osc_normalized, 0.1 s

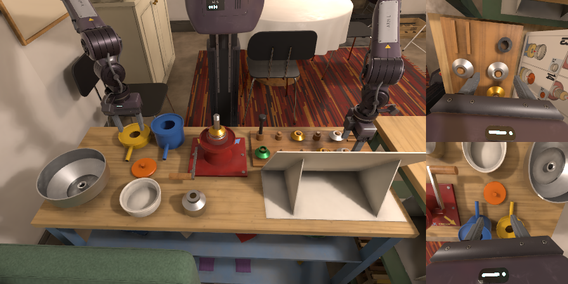R 462 -334 169, 0 0 -100, 6 -100 0, 60. L 473 431 64, 0 0 -100, 100 -5 0, 76. Base. Camera 1072 -38 691, -71 -2 -70, 1 100 -4

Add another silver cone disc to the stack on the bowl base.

[0.000, 0.000, 0.000, 0.000, 0.000, 0.000, -0.09, 0.007, -0.006, -0.061, 0.000, 0.000, 0.000, -0.39, 0.000, 0.000, 0.000]
